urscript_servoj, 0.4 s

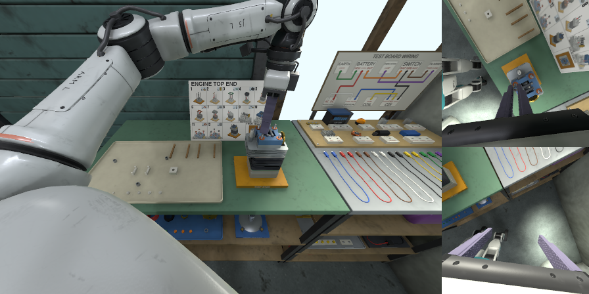R joints -28 129 46 102 -54 93 -142, 405 -302 299, 0 0 -100, 0 -100 0, 128. L joints 112 26 -96 76 -72 99 154, 522 144 251, 0 1 -100, 97 24 0, 12. Torso joints 390. Base. Head 34 42. Camera 139 47 506, 62 42 -67, 56 -83 0
servoj([-0.4814, 2.2548, 0.8017, 1.7875, -0.9455, 1.6179, -2.4831]) # right
rq_move(0) # right
servoj([1.9518, 0.4497, -1.6715, 1.3224, -1.2603, 1.7208, 2.6932]) # left
rq_move(231) # left
set_torso([0.390])
set_base([0.000, 0.000, 0.0000])
set_head([0.5931, 0.7315])

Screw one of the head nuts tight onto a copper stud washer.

servoj([1.9393, 0.4572, -1.6745, 1.3297, -1.2615, 1.7108, 2.7003]) # left
rq_move(255) # left
set_base([0.000, 0.000, 0.0003])
